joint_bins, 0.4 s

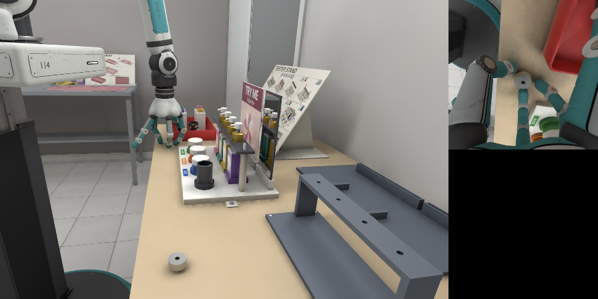R joints -44 40 130 0 10 71, 325 257 15, 0 0 -100, 89 -46 0, 39, tips 0 -28 146, 112 -36 129, 16 22 146, -16 22 147, -108 -35 134. Torso joints 764. Base. Camera 568 -597 299, -5 94 -33, 100 7 3

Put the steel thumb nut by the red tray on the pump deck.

128 128 128 128 128 128 40 128 134 128 128 128 128 125 124 128 131 124 128 128 128 128 128 128 128 128
